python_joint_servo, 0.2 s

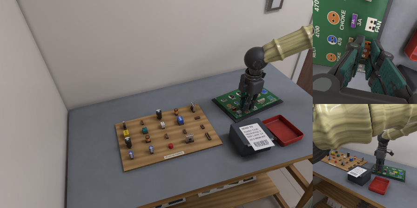R joints 131 63 28 119 -86 -61 149, 603 -412 52, 0 0 -100, -97 25 0, 13. Torso joints 680. Base. Camera 170 311 766, 65 -40 -65, -59 -80 -9
arm.servo_j([2.286, 1.108, 0.483, 2.072, -1.496, -1.066, 2.603])
arm.gripper.move(0.013)
torso.move(0.680)
base.move(0.000, 0.000, 0.000)

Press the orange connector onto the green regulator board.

arm.servo_j([2.281, 1.114, 0.489, 2.073, -1.500, -1.070, 2.577])
arm.gripper.move(0.007)
torso.move(0.679)
